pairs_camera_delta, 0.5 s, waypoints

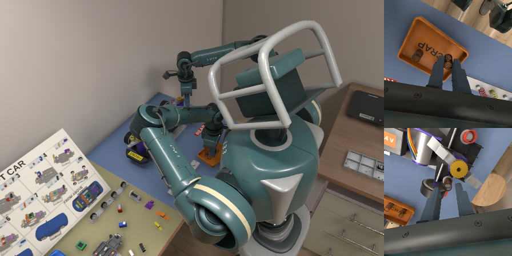R -21 -120 1279, 5 71 70, -4 -70 71, 26. L 86 96 1153, 4 71 70, -37 66 -65, 15. Base. Camera 938, -4 -71 -70

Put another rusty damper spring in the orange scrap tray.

R: position x=+0 y=+14 z=+13 rotation rx=-0.1 ry=+0.1 rz=-0.1 grip=-25 | L: position x=+2 y=+18 z=+19 grip=-15
